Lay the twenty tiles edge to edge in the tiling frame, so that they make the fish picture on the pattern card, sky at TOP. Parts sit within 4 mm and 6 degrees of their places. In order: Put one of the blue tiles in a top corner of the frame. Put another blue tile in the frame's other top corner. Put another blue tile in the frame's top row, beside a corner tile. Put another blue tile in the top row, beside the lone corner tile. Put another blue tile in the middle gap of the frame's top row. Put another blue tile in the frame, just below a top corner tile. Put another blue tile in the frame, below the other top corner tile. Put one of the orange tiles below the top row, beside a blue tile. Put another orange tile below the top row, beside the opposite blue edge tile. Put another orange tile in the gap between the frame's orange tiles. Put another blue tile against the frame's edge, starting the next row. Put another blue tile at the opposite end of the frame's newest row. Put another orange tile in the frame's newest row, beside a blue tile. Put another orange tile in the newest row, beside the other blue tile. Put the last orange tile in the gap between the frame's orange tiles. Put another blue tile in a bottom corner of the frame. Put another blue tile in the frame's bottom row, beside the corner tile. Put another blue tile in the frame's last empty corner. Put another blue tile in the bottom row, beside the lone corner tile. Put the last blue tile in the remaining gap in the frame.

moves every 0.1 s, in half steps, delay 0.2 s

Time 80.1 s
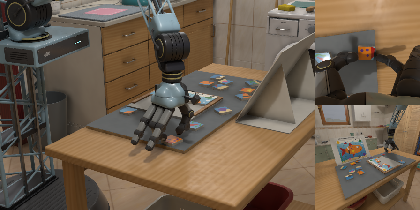C521 R506660609498600497431497428047t500463658i530624658m500534660r470624657e464522692

R500500500
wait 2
R500510502
R501518504
R501514504
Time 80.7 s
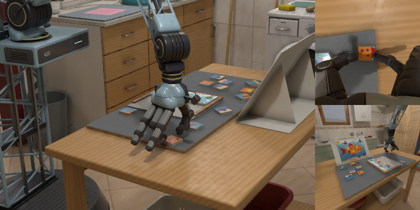C521 R506661609498600497431497428047t500463658i530623658m500534660r470624657e464522691

R500504502
hold
hold
Rt500501500m500498500
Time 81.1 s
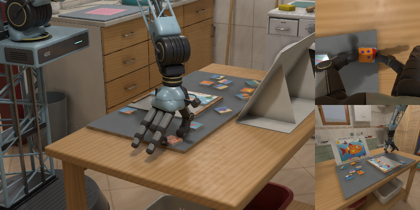C521 R506663609498600497431497428047t500463658i530623658m500534660r470624657e464523691

Rt500504500m500495500
hold
Rm500495500
R500500500t500504500
Rt500502499i500501499m500499499
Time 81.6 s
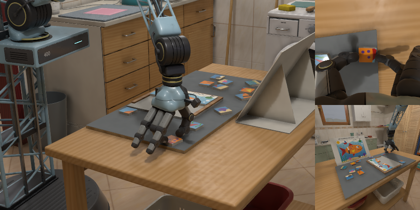C521 R506663609498600497431497428039t500467658i530623658m500529660r470624657e464523691

Ri500498501m500498499r500496504
R500494500i500497502r500493506
R500488500t500502499i500497502m500497499
R500480500r500497503
R500474502500498500500i500503498r500497502
